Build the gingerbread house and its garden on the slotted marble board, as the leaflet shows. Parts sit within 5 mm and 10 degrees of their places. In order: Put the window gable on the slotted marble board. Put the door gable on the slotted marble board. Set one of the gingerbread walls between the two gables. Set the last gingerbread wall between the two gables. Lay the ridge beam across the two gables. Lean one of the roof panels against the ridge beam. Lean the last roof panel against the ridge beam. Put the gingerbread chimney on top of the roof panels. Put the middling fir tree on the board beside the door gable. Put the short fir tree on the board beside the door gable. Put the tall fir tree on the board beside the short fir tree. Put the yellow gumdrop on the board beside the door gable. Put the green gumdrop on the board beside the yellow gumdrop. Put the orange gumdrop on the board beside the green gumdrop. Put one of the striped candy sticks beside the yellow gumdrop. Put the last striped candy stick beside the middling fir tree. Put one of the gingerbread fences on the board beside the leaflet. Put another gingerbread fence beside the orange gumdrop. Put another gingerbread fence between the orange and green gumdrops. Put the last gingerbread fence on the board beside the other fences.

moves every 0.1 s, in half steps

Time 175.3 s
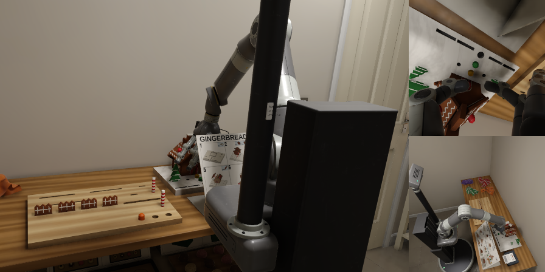C515 R508613595486599507439497421030t500472658i530620661m500525660r470622659e549488518

R489398490i500505495
R480414482
R469434472496498498500i500504496
R459452461497496497500
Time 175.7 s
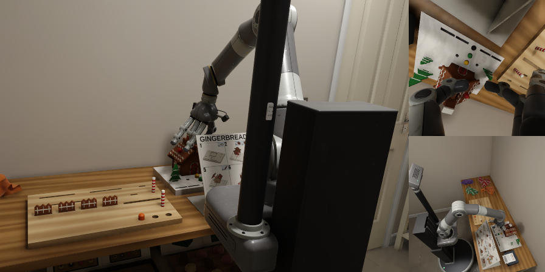C515 R503596590487599507440497420030t500472658i530620661m500525660r470624657e549480508

R445472448497496497500
R433486436495494496500
R425504423496494494500
R420516415496494494500
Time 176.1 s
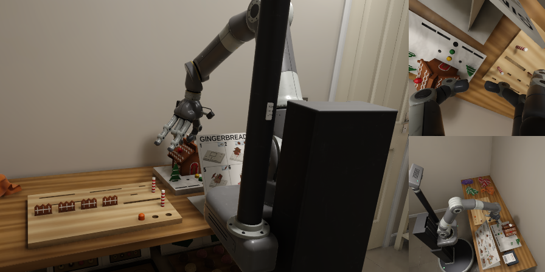C515 R487594574490599504443498418030t500472658i530621660m500525660r470624657e544477501

R427526406495494496500
R435530402497496497500
R446536398497496497500i500505496
R451540396497494497500
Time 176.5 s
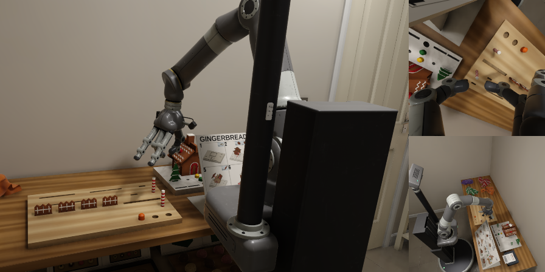C515 R474602552493600502446498416030t500472658i530623659m500525660r470624657e538476496

R458544395497494497500
R465546394497496497500i500501499
R470548394497496497500
R472550394497496497500
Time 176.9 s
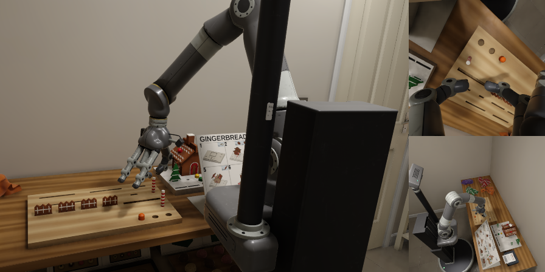C515 R466612529497600500449498414030t500472658i530625657m500525660r470624657e532476492

R474552400497494497500
R477554408497494497500
R483558428
R488558450
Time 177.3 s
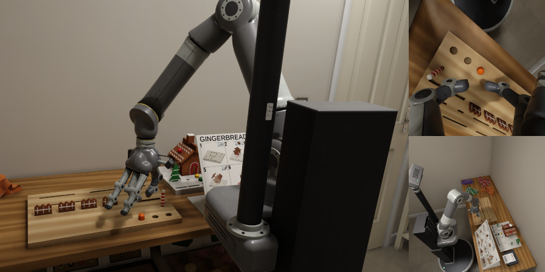C515 R461625510499600499451498413030t500472658i530625657m500525660r470624657e523479492

R494550475497500501500
R497536492
R501520498
hold
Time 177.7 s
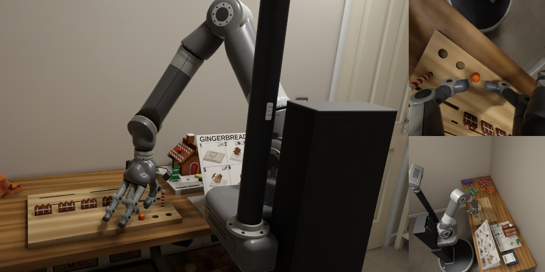C515 R461632508499600498451497413030t500472658i530625657m500525660r470624657e517483494

hold
hold
R499514502
R497526501
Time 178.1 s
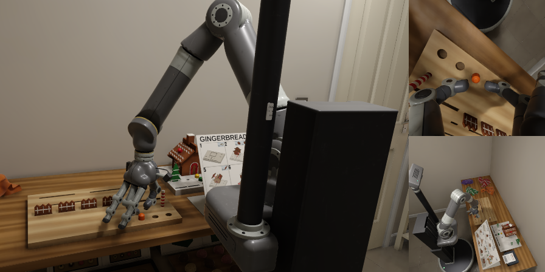C515 R461634508499600498451497413030t500472658i530625657m500525660r470624657e517483495

R498526499
R500520500
R502510501
hold
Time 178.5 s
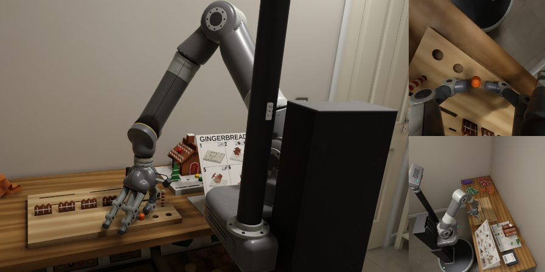C515 R460637508499600498451497413030t500472658i530625657m500525660r470624657e514486497

hold
Rt500504500m500496500
Rt500505500m500495500
Rm500495500
Rt500503500m500495500
Rt500503500m500495500
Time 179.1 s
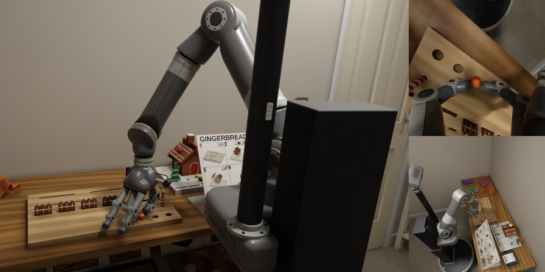C515 R460637508499600498451497413020t500477658i530625657m500520660r470624657e514486497

Rt500503500m500495500
Rt500504500m500495500
Rt500504500m500495500
Rt500500499i500499501m500498499
Rt500500498i500496504m500497498r500495504
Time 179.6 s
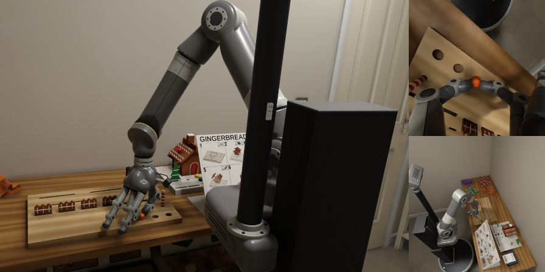C515 R460637508499600498451497413013t500479659i530625657m500516661r470624657e514485497

Ri500494505r500493506
Rt500503499i500494505m500497499r500492506
Rr500493506
Rr500494504
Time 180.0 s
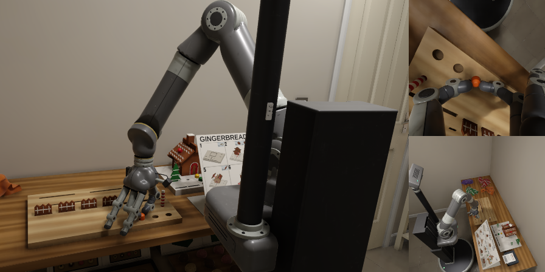C515 R460637508499600498451497413012t500479657i530615665m500515660r470616664e514485497

Rt500502500i500502499
R500500500r500499500
R500488500r500499501
R500474500
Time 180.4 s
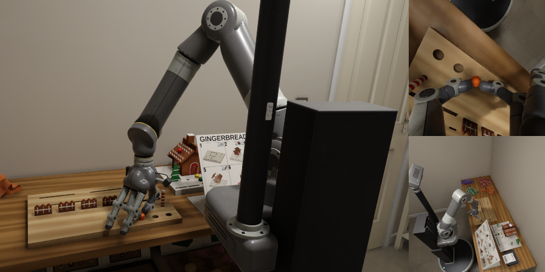C515 R460636508499600498451497413012t500480658i530616664m500515660r470613666e515485496

R503466503t500502499i500498501e519482482
R505468509
R503472521i500497502
R502474538i500496503
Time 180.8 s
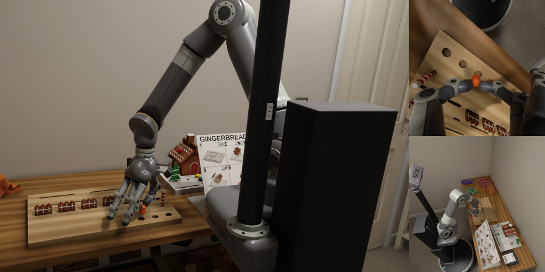C515 R461630510498600498451497413012t500480658i530614665m500515660r470611668e519482494

R496474562
R486472582501502498500
R480470601
R476468614
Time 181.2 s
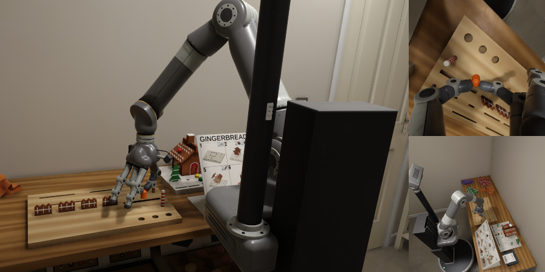C515 R458623528499600498450498413012t500480658i530611668m500515660r470611668e521483499

R478468620503502499500
R482468620503504499500
R495470616
R511474613503502499500
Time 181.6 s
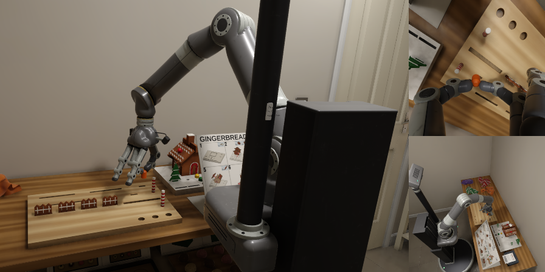C515 R455616554500600499449499414012t500480658i530611668m500515660r470611668e521489509

R533478601
R550482587502502501500
R573490576
R591496564503502499500
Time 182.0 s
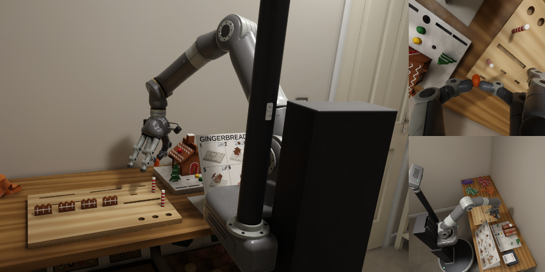C515 R466612575500600499448499415012t500480658i530611668m500515660r470611668e526492516

R605498553
R613502541501502498500
R611506536
R601512529501502498500e537490502
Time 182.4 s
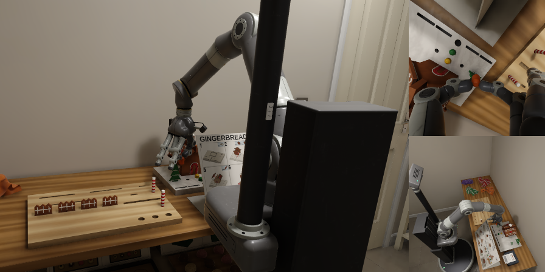C515 R490612585501600500447500415012t500480658i530611668m500515660r470611668e538489517

R587526521e529496505
R574540512e525506512
R562556504500502500500e518512519
R548564500
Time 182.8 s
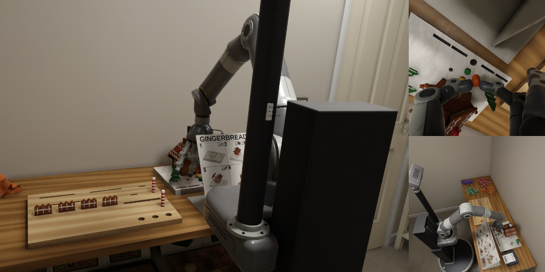C515 R507621588501600500446501416012t500480658i530611668m500515660r470611668e543490520

R530556496
R518540495
R508520497
hold
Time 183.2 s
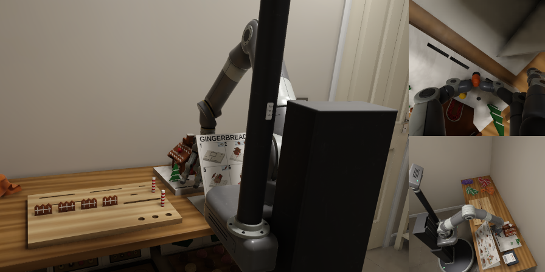C515 R512630587501600500446501416012t500480658i530611668m500515660r470611668e544493524

hold
R498500499
R499504497
R501510498
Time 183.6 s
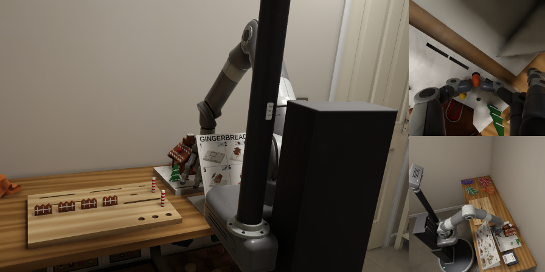C515 R512631587501600501446501416012t500480658i530611668m500515660r470611668e544493524

R500512500
R500510500
R500510500
R500512500
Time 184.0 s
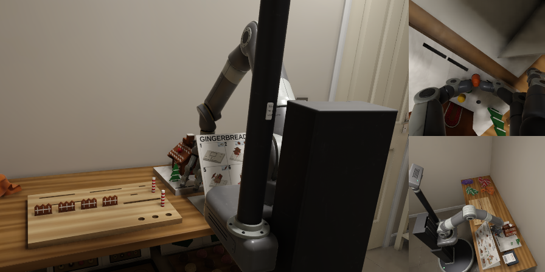C515 R512634587501600500446501416012t500480658i530611668m500515660r470611668e544494525

R500512500
R500510500
R500510500
R500508500
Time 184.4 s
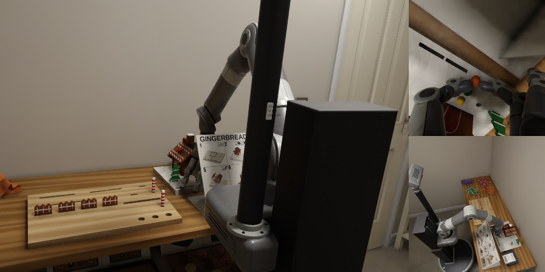C515 R512636587501600500446501416012t500480658i530611668m500515660r470611668e543496526

hold
hold
hold
R501498498t500501499m500498499
R500496500t500499500m500501500
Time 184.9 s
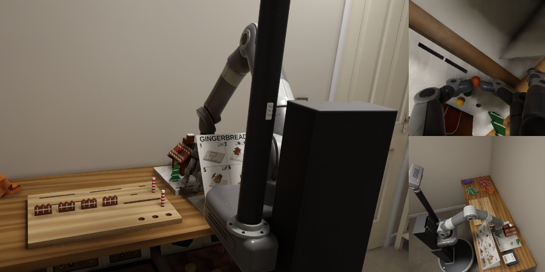C515 R512636587501600501446501416012t500480658i530611668m500515660r470611668e543496526

Rt500498500m500502500
R500498500t500497500m500503500
R497488501t500492500i500506496m500510500r500506496
R495474502t500494500i500510493r500509493
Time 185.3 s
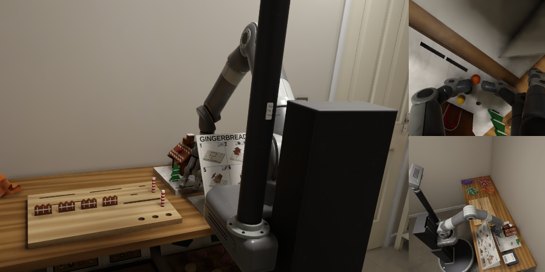C515 R511634587501600500446501416023t500475658i530615665m500521660r470615665e543495526

R487456505i500510492r500509492
R477440507r500505496
R467426509i500505496r500503497
R464420507i500505496r500504497
